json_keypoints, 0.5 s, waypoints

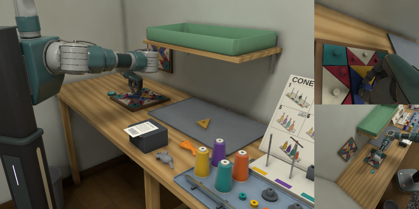R 600 -181 37, 1 1 -100, 31 -95 0, 1, tips 15 35 124, 16 58 125, 6 45 63, -10 43 56, -22 42 51. Base. Camera -732 -727 558, 88 28 -39, 29 -96 -3
{"arm": {"points": [598.9, -182.2, 156.8, 596.5, -171.4, 36.8, 603.1, -191.5, 36.8], "thumb": [15.0, 35.2, 123.8], "index": [16.0, 58.3, 125.0], "middle": [6.1, 44.6, 63.3], "ring": [-10.5, 42.6, 56.5], "little": [-22.1, 41.7, 51.1]}, "base": [0.0, 0.0, 0.000]}

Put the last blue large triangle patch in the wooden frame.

{"arm": {"points": [601.0, -180.3, 152.9, 598.7, -170.0, 33.0, 605.0, -189.0, 32.9], "thumb": [15.9, 39.3, 122.8], "index": [16.0, 54.8, 124.0], "middle": [6.1, 44.6, 64.2], "ring": [-10.7, 42.8, 56.3], "little": [-21.8, 41.7, 51.0]}, "base": [-0.2, 0.1, 0.000]}
